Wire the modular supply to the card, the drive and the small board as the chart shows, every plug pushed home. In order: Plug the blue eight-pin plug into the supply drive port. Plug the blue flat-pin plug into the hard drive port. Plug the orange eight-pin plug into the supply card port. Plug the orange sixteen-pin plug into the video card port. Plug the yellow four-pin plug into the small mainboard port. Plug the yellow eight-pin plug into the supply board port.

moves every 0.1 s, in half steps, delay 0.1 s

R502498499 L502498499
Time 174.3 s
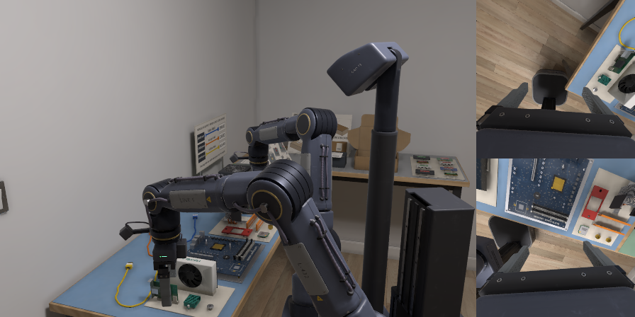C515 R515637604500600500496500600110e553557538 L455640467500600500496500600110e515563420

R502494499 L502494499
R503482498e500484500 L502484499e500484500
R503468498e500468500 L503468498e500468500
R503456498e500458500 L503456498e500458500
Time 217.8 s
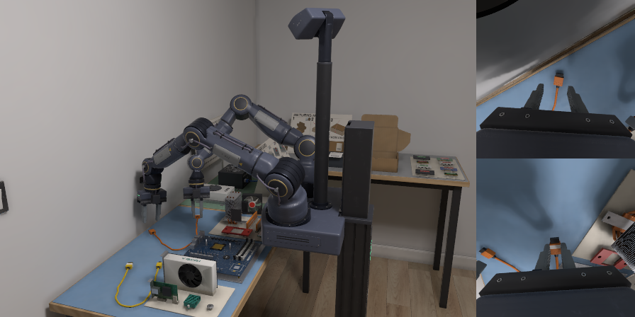C515 R453679662501597475600500508020e503568703 L406676649490599493581512557047e465577611

hold
L503516500505502496493
R503498500499500498500 L504536499507504492500
L504548499506504491500
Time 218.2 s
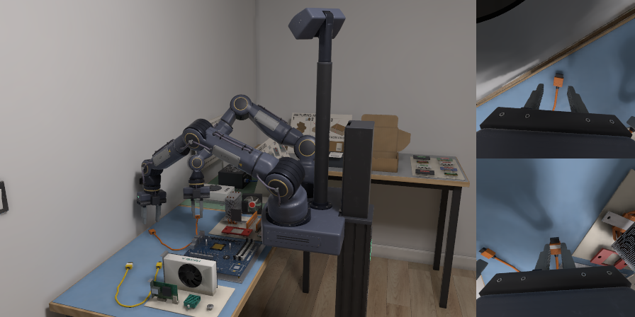C515 R453679662502597475600500508020e503568703 L406679649492600495582510556046e464578611

L503546500504502495500
L504540499
L502524499
L502510499
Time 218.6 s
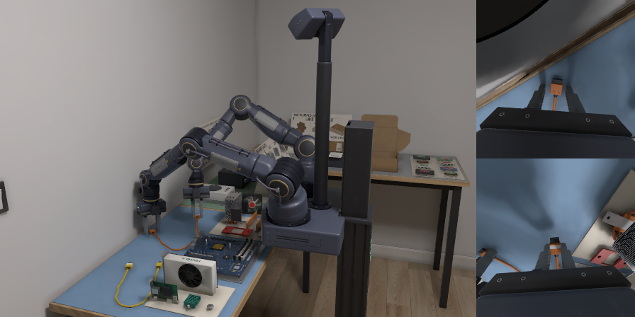C515 R453679662502597474600500507020e503568704 L406688649495600497583506555040e461585610

hold
hold
L503498500500500500460
hold
hold
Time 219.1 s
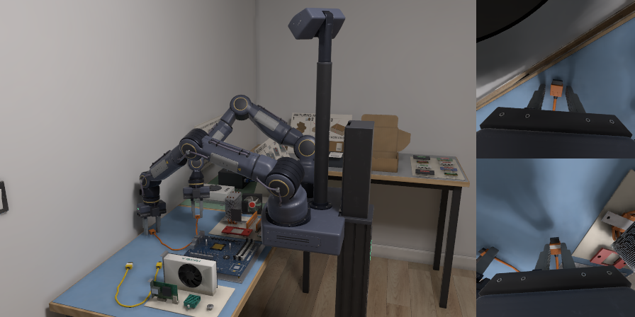C515 R453679662502597474600500508020e503568704 L406689648495600497583506555040e461586610

hold
hold
hold
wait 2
R502478499 L506476498503500500500
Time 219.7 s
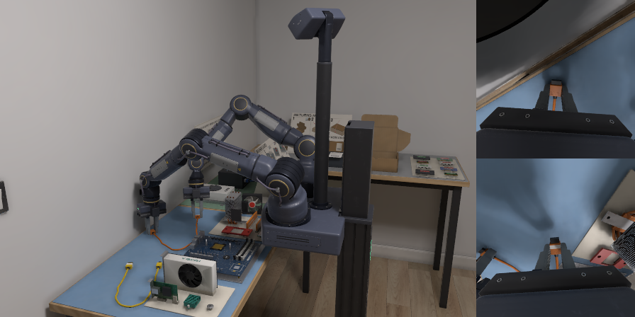C515 R453679662502597474600500508020e503568704 L406689649495600497583506555022e461586610

R502456499 L511448494504500502500
R503430500 L515418494
R506414505500498500500 L519402496504500502500
R511404522503492500500 L522390506504498502500
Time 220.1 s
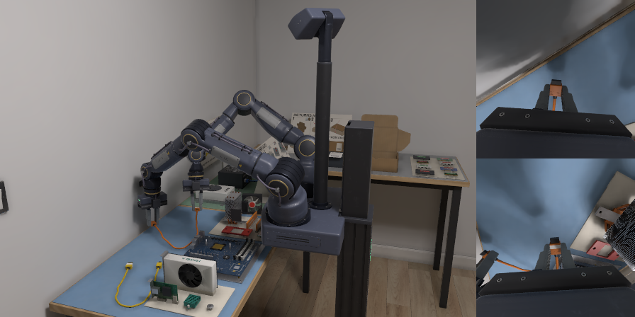C515 R453668662502597474600500508020e506563704 L408677648494600499583505555022e463577607

R517404537506488501500e548456522 L525390517502494503500
R524412552506484501500 L527398527501490502500
R527414567507480500500 L528402534503488500500
R529420573508478501500 L529408539504488502500
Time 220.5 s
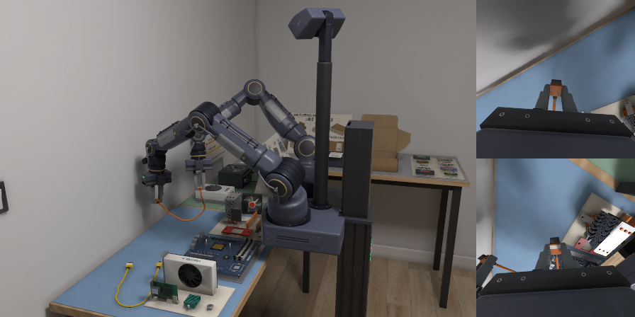C515 R457648671503598478598501518020e517553708 L414654652492600501580506560022e470562604

R530422577510476503500 L530410540502486503500
R531428579510474503500 L534416542501486502500
R530432585510472503500 L536420545504486502500
R530438587510472503500 L538428544504484502500
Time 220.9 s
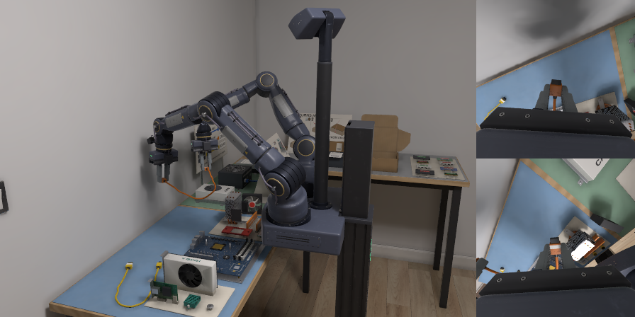C515 R463632689505599486593501536020e530545712 L420635661490600502573505568022e478554606

R529440590511472504500 L539430546502484503500
R529444590511472504500 L541436549502484503500
R529448593511470504500 L542440551502484503500
R527452597510470507500 L545446551502484503500
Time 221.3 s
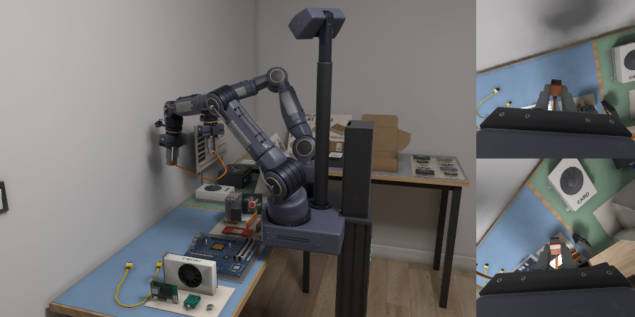C515 R469619709503600494583501555020e542540715 L429620672488599503564505577022e486549610

R528456601510468507500 L549450553502482503500
R526464603512466509500e539500516 L555458554502482503500
R525470604510464510500 L557466557504482505500
R525480604510466510500 L558480559504480505500
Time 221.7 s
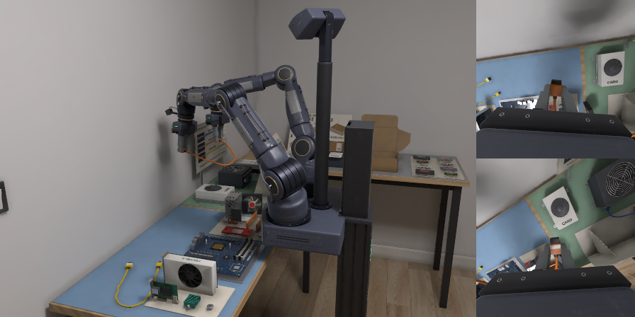C515 R475611731497600502567501574020e552539717 L440610684485599503553506585022e492547617

R523490605508464511500 L561488559504480505500
R520496605508464511500 L564494560504480505500
R518498599508466511500 L563498558502482503500
R513498578507472510500 L552500546502486503500
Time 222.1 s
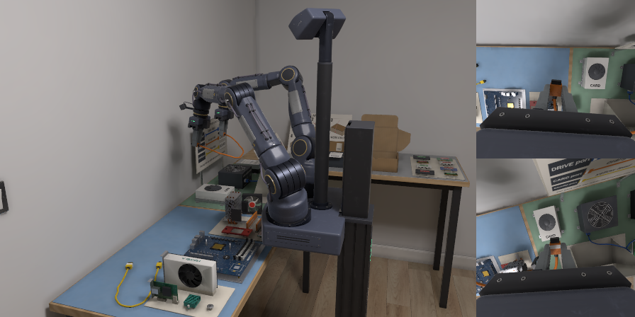C515 R480609755488599506545501589020e558540721 L453608698480598503539505592022e500548625

R508498551503480508500 L535498531502490503500
R505496524502488503500 L518498514
hold
R500496497 L502498496500500500500
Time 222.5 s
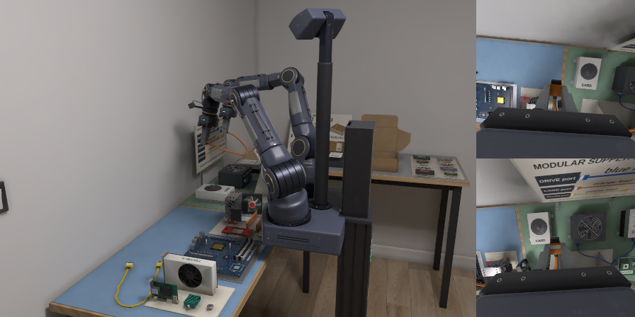C515 R481609765483598506533500594020e560541724 L459608705479598502533505594022e505550631

hold
B500499500
B499492500
B497478499
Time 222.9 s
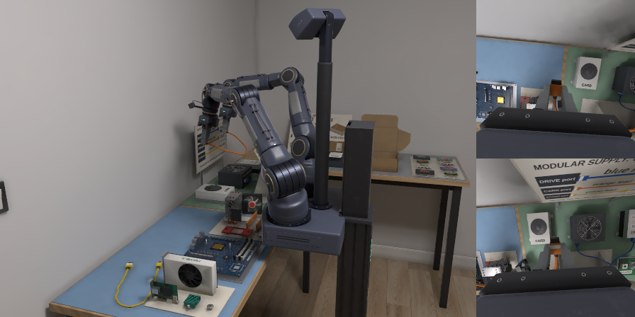C515 R481608765483598506534500594020e560541724 L460608705479598502533505594022e505550631

B495463499
B493451498
B492445498
B492445498
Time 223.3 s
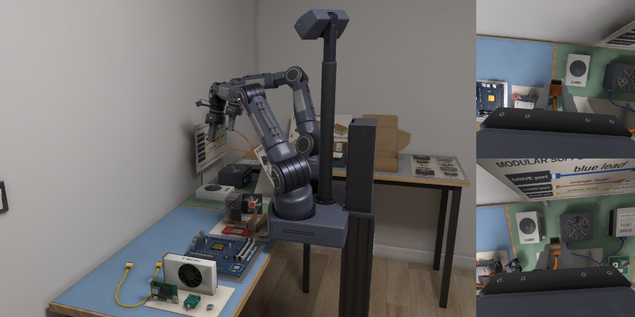C515 R490608781483598506534500594020e567541737 L468608721479598503534505594022e512550645

B493449498
B494456498
B495469499
B497485499
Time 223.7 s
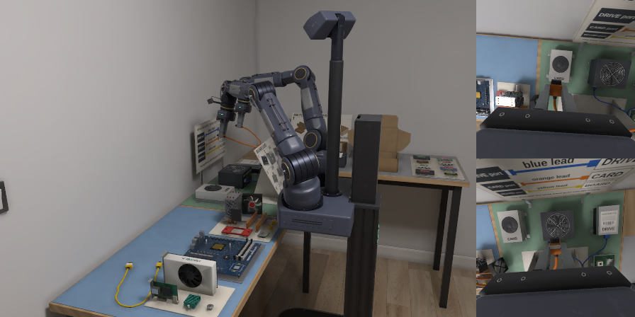C515 R501609801483598506535500594020e578541757 L479608740479598502534505594022e522550665

hold
hold
L500500497
hold
